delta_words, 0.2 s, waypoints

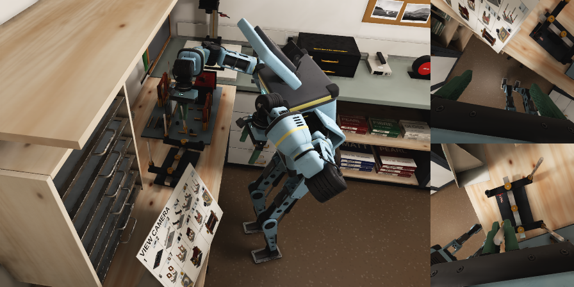R -109 856 1092, -3 96 -29, -95 6 31, 9. L 146 823 862, -25 97 -5, -20 0 98, 110. Base. Camera 1175, 2 68 73, 100 -3 0

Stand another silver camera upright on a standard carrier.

R right 11 near 52 tipnear 3 ccw 9 tipleft 2 close 2 L up 1 tipaway 0
